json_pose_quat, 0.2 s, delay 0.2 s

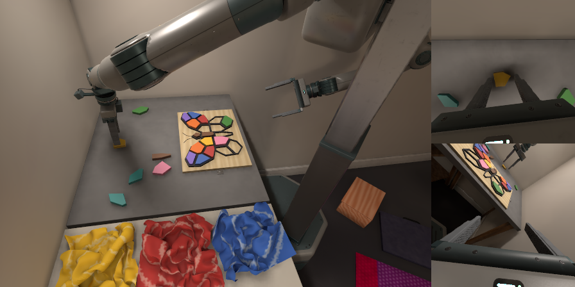R 233 -85 57, 74 54 -41, 65 -39 66, 128. L 603 524 31, 2 4 -100, 83 -56 0, 64. Base. Camera -126 853 691, 42 -59 -69, -78 -62 5
{"right": {"position": [0.233, -0.085, 0.057], "rotation": [0.046, 0.633, 0.550, 0.543], "gripper": 0.128}, "left": {"position": [0.603, 0.524, 0.031], "rotation": [0.011, -0.882, -0.471, -0.017], "gripper": 0.064}, "base": [0.000, 0.000, 0.000]}

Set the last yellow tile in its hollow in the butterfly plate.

{"right": {"rotation": [0.046, 0.632, 0.550, 0.543]}, "left": {"position": [0.607, 0.533, 0.021], "rotation": [0.014, -0.881, -0.472, -0.021]}}
